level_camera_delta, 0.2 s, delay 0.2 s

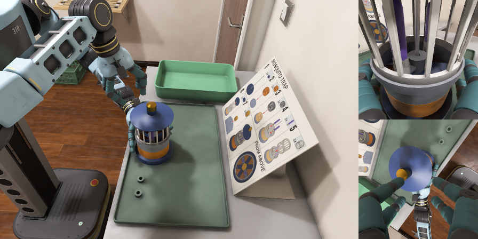R -121 402 534, 27 96 6, -85 27 -45, 44, tips 19 -30 131, 19 30 131, -19 30 131, -19 -30 131. L -72 612 555, 56 21 -81, -82 0 -57, 112, tips 19 75 126, 19 -74 127, -19 -73 127, -19 73 127. Base. Camera 673, 3 68 73, 100 -4 0

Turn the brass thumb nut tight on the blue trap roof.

R454493489506500477499t500500500i500500500m500500500r500500500 L500500500500500500500t500499500i500499499m500500500r500501500 B500500500
